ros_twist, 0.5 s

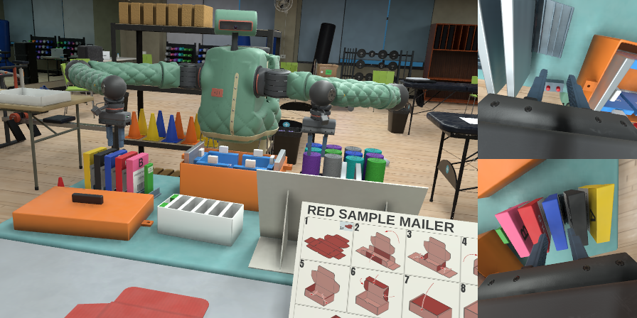R 795 -178 193, 0 0 -100, 2 -100 0, 36. L 639 543 218, 0 0 -100, 10 -99 0, 36. Camera 2077 764 586, -91 -32 -27, -34 94 5

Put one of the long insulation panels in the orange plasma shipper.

right_twist: {linear: {x: 0.000, y: 0.001, z: 0.000}, angular: {x: 0.00, y: 0.00, z: 0.00}}
right_gripper: {position: 0.036}
left_twist: {linear: {x: 0.075, y: 0.173, z: -0.033}, angular: {x: 0.01, y: 0.00, z: -0.03}}
left_gripper: {position: 0.036}
